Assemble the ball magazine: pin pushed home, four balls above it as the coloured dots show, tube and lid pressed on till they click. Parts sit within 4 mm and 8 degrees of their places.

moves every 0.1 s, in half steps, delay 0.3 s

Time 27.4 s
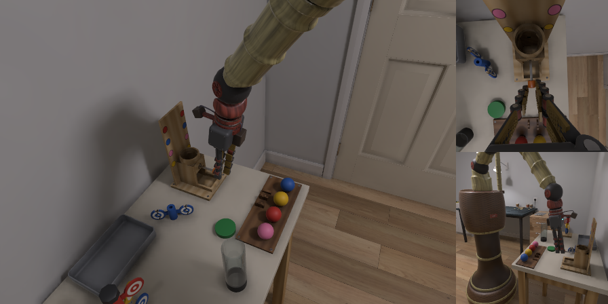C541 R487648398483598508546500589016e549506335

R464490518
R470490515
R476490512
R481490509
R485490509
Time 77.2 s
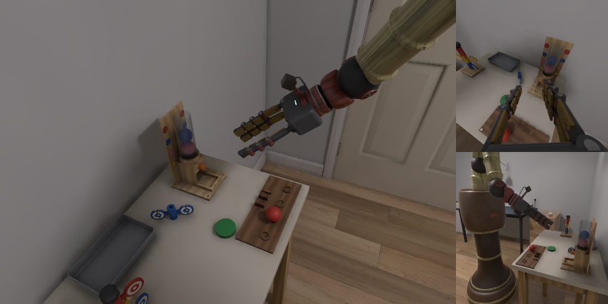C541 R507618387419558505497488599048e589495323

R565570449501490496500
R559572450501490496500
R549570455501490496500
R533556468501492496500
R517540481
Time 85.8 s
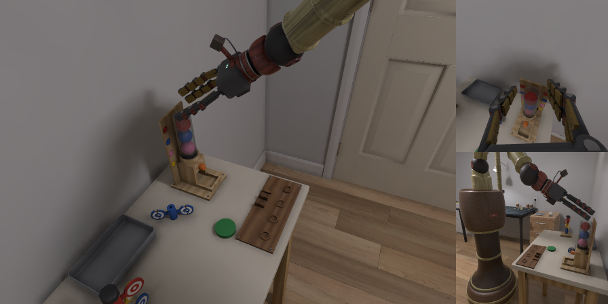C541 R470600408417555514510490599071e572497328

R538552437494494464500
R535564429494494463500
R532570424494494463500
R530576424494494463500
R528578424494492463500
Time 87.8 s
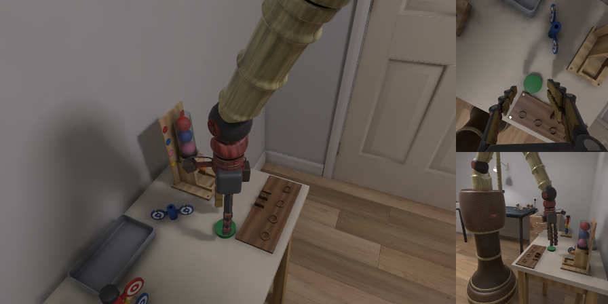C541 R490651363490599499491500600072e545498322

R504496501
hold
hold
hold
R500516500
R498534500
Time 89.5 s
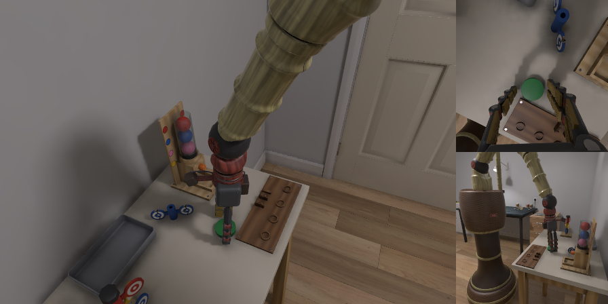C541 R489662363490599499492500600071e542507323

hold
hold
hold
hold
hold
hold
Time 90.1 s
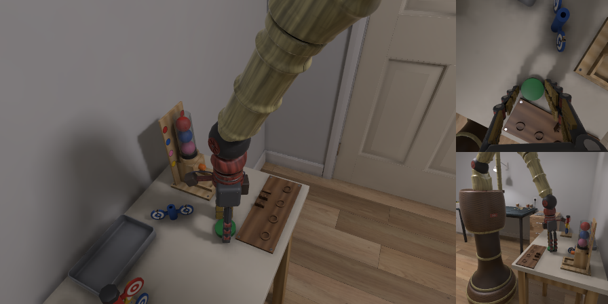C541 R490662363490600499492500600057e542507323

hold
hold
R502486500
R502468500
R503444504500500502500
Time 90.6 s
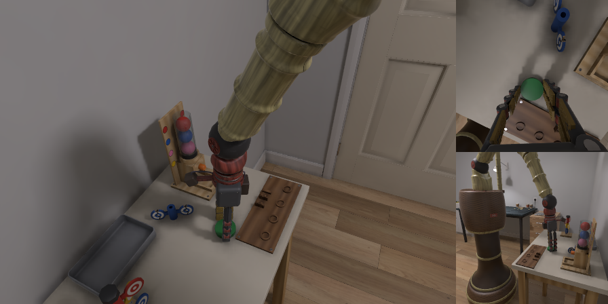C541 R490662363490600499492500600053e542507323

R501424508498504502500
R499408518498508502500
R493398530499514504500
R488396540499516504500
R483398547499518504500
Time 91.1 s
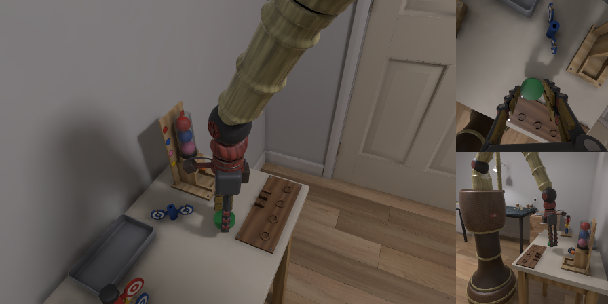C541 R489651364489599499493500600053e544499322

R482400552501518504500
R481404556501520506500
R477404558501520506500
R476408561499520506500
R472412565501520506500
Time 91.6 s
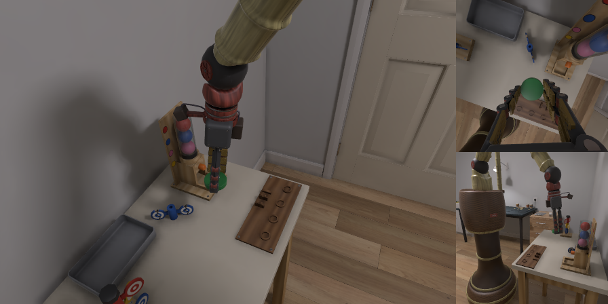C541 R486626375485599501508500600053e550485322

R471418570501522506500
R465424573503522508500
R460432576503524508500
R459450570503524508500
R463474559503520506500
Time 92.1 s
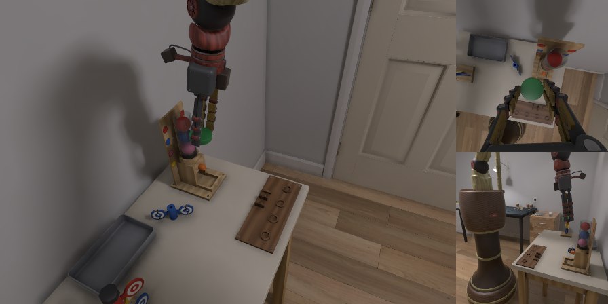C541 R478605392481598504526501596053e553479324

R470496541503514506500
R478508526503510504500
R486510512503506504500
R491508506
R496504503500502502500
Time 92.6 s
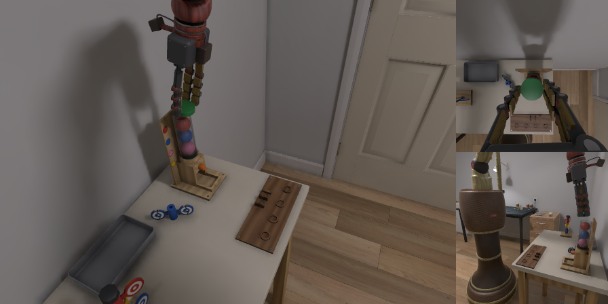C541 R468598407477597510542501591053e550486329

hold
hold
hold
hold
hold
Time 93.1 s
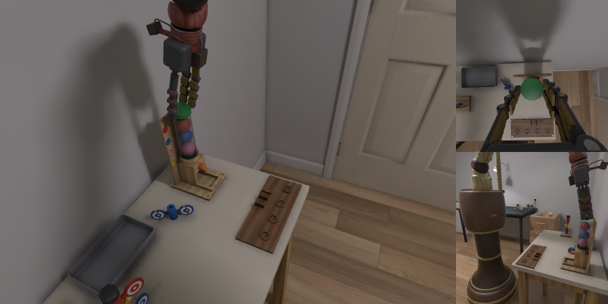C541 R466600408477597511544501590053e549490330

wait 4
R506502499502502500500
R508508499
R506512499502502500500
R502508500
R498504502
R496502503
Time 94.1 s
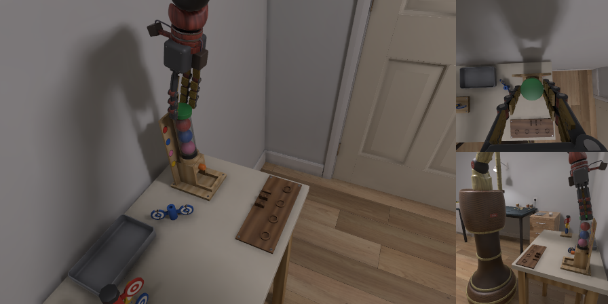C541 R466601408477597512545500589053e549490330

R498502502
R498504502500500500500
R498504502497500492500
R496502503493500485500
R498502502491500481500
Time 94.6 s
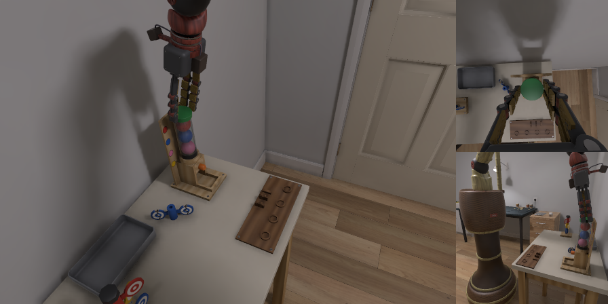C541 R466603409478597512545500589053e548493330

R500500500493500485500
R502498500497500492500
hold
hold
hold
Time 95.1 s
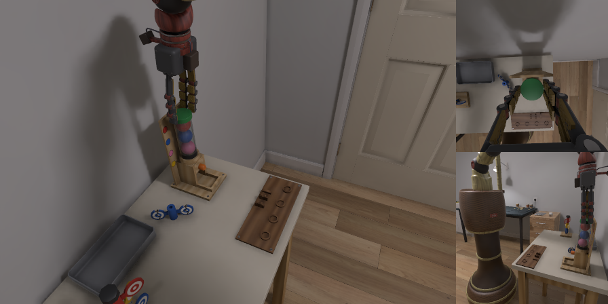C541 R465605409490599505545500589053e543504333

R506500497
R505506495
R507512495500500500500
R509520492500500498500
R509524492497500496500
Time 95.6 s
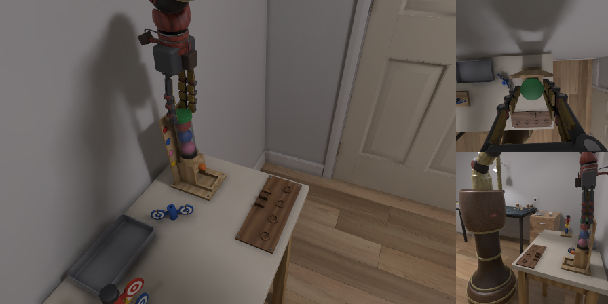C541 R465605409491599505545500589053e543505333

R509528492
R509528492
hold
R509520494
R507514495498500498500
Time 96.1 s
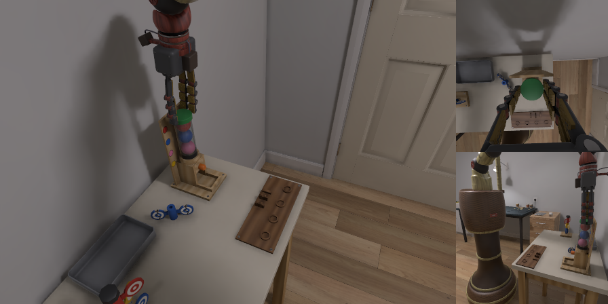C541 R465605409491599505545500589053e542506333

R507508495500500500500
R506502497
hold
hold
R506494497
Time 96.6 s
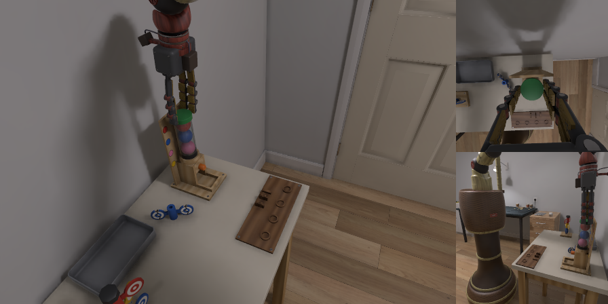C541 R465605409491599505545500589053e543506333

hold
hold
hold
R506496497500500500523
hold
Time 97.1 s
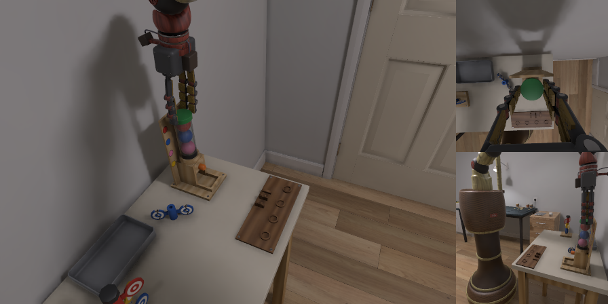C541 R465605409491599505545500589053e543505333

hold
hold
hold
hold
hold
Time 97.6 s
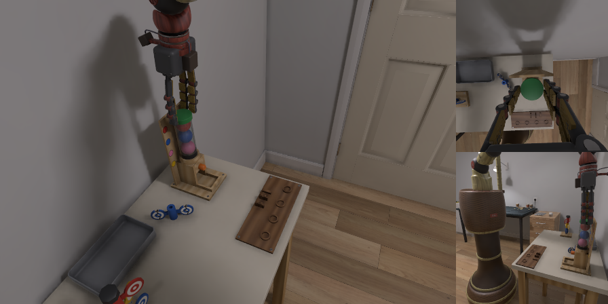C541 R465605409491599505545500589058e543504333

hold
R504494497
R504482497
R506468497
R513452494
R525444490
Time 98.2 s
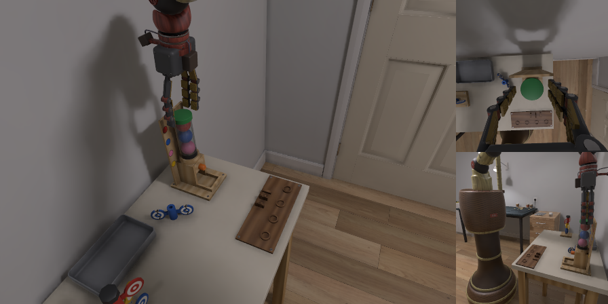C541 R465605409491599505545500589076e543504333

R545438480
R566444469
R573452466
R568466469
R553478477
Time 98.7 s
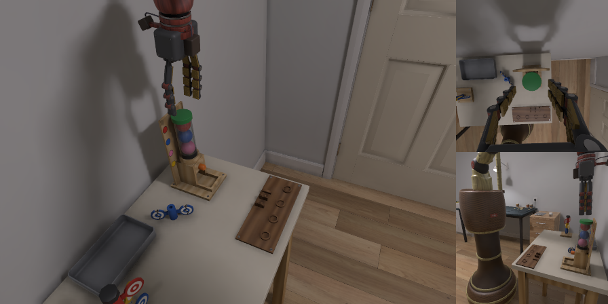C541 R469595407491599505545500589076e546492330

R538488484
R523492490
hold
hold
hold
